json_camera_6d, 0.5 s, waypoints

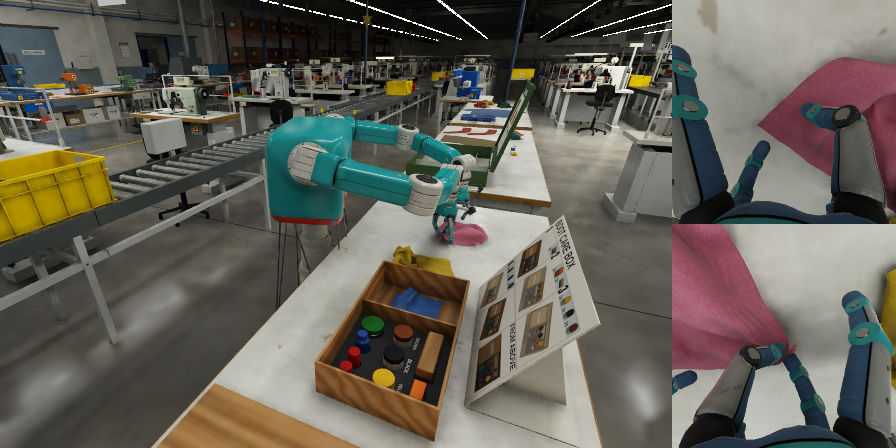R 382 28 1243, 0 90 43, -99 5 -11, 0, tips 0 -6 124, 75 0 122, 0 7 124, -76 0 122. L 485 -36 1408, 1 90 44, 78 27 -57, 48, tips 0 31 124, 96 0 109, 0 -31 123, -96 0 109. Base. Camera 616, -1 -90 -43
{"right": {"position": [0.382, 0.028, 1.243], "rotation": [0.116, 0.431, -0.895, -0.993, 0.050, -0.105], "gripper": 0.000, "thumb": [0.000, -0.006, 0.124], "index": [0.075, 0.000, 0.122], "middle": [0.000, 0.007, 0.124], "ring": [-0.076, 0.000, 0.122]}, "left": {"position": [0.485, -0.036, 1.408], "rotation": [0.629, -0.347, 0.695, 0.777, 0.273, -0.567], "gripper": 0.048, "thumb": [0.000, 0.031, 0.124], "index": [0.096, 0.000, 0.109], "middle": [0.000, -0.031, 0.123], "ring": [-0.096, 0.000, 0.109]}, "base": [0.000, 0.000, 0.000]}

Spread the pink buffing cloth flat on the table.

{"right": {"position": [0.382, 0.028, 1.243], "rotation": [0.116, 0.431, -0.895, -0.993, 0.050, -0.105], "gripper": 0.000, "thumb": [0.000, 0.007, 0.116], "index": [0.075, 0.000, 0.122], "middle": [0.000, -0.012, 0.112], "ring": [-0.075, 0.000, 0.122]}, "left": {"position": [0.486, -0.022, 1.414], "rotation": [0.629, -0.348, 0.695, 0.777, 0.272, -0.567], "gripper": 0.048, "thumb": [0.000, 0.031, 0.124], "index": [0.097, 0.000, 0.108], "middle": [0.000, -0.031, 0.123], "ring": [-0.096, 0.000, 0.109]}, "base": [0.000, 0.000, 0.000]}
